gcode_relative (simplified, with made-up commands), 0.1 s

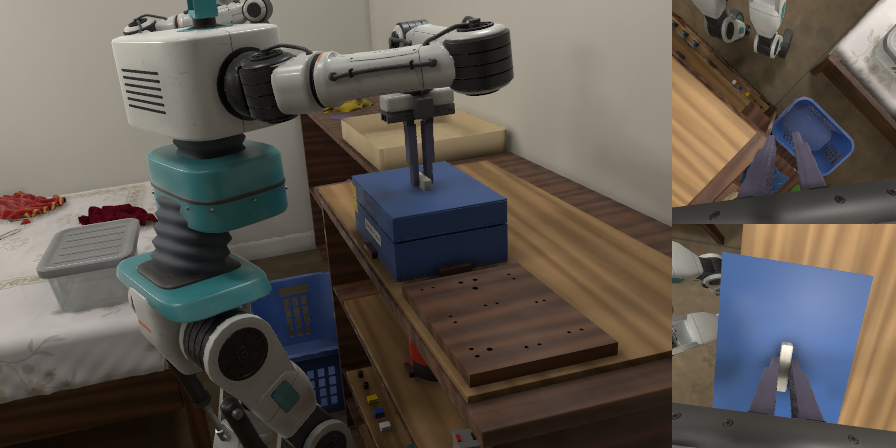R 353 -237 148, 0 -1 -100, 91 -42 0, 15. L 375 319 215, 0 0 -100, -46 89 0, 25. Base. Camera -472 -1097 510, 54 76 -35, 79 -61 -10

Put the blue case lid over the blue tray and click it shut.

T1 G91 G1 X0.1 Y0.0 Z-1.9 A0.0 B0.0 C0.0 S27.5
